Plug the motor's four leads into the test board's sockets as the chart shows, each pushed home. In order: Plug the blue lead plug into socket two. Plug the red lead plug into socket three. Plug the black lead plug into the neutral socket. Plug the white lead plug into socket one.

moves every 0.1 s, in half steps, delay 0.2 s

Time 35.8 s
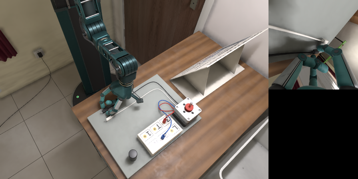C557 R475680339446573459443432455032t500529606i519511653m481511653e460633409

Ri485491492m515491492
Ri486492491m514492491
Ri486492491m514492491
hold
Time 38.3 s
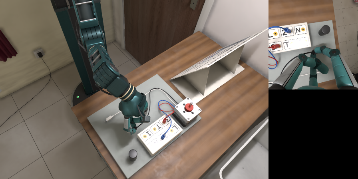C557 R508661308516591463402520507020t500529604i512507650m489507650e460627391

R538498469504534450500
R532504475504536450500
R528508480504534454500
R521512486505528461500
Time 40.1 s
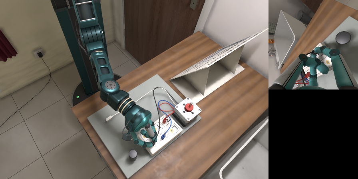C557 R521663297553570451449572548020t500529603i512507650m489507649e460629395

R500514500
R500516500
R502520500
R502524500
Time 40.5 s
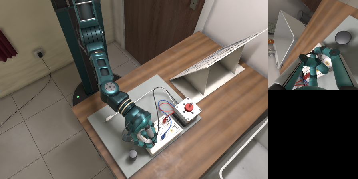C557 R521665297553569451449572547020t500529604i511507649m489506649e460629395

R504524500
R504526500
R502526498t500500501
R500522496
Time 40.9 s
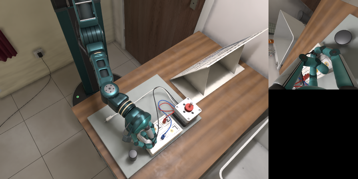C557 R521667297553569451450573547020t500529603i511506649m489506649e460628394

R498518500t500500502
R500516502t500500502
R500508502
R498500500
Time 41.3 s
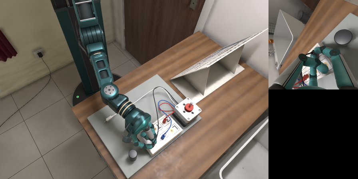C557 R521668297553569451450573547020t500529605i511506649m489507649e460628394

R498500500
hold
hold
Rt500500498i503501498m497502498
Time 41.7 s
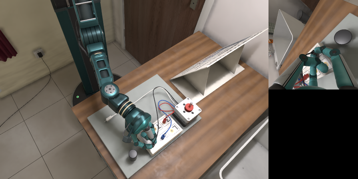C557 R521668297553570451449572547020t500529606i511507649m488507649e460629394

Rt500500499i507504499m493504499
hold
Rt500500501i507504498m493504498
Rt500500502i506503502m495503502
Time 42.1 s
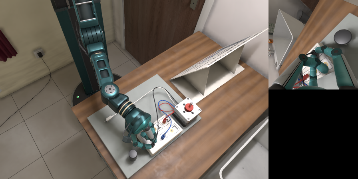C557 R521668297553570451449572548029t500529605i517510648m483510648e460629394

Rt500500501i502501503m498501503
Rt500499498i498499503m503498503
Ri497499502m503498502
Ri499499502m501499502
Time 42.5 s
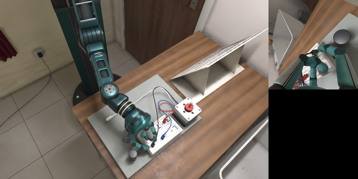C557 R521668297553570451449572547034t500529606i520512650m480512650e460629394

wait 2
Rt500501501
hold
R500498500500498502500t500501501
R498494502498494504500t500500502
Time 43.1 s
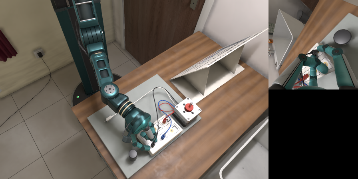C557 R521668297553570451449572547032t500529605i519511652m481511652e460629394

R493488507497486512500
R481484512494474525500
R469482517493466535500
R462486521493462541500
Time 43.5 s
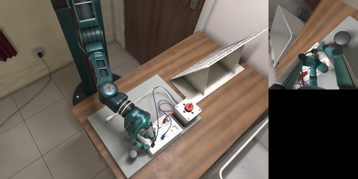C557 R518665299550575456434565536032t500529607i519511652m481511652e459628394

R460490525494462545500
R458492527494462547500
R456496530494464549500
R456500532494466551500
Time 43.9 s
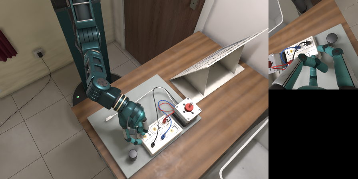C557 R510664304536585463411544514032t500529607i519511652m481511652e457628392

R459502535494466553500
R459504537496468552500
R459508539498470552500
R461512541500472554500
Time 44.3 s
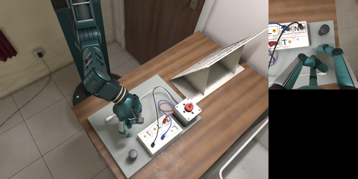C557 R499664311510593464401507489032t500529607i519511652m481511652e458628392

R461516541503472556500
R461518543503474556500
R463518543504476554500
R465522541506476554500
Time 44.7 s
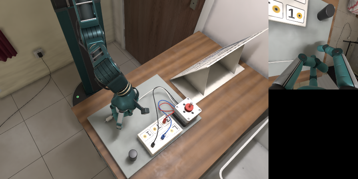C557 R488668322476590463413463468032t500529607i519511652m481511652e462628395

R471524536508478550500
R478522528507484540500
R485516517504490526500
R493512511503494514500
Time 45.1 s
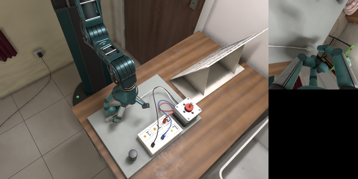C557 R482672328454581462433441455032t500529607i519511652m481511652e465629398

R496508504502498506500
hold
hold
hold
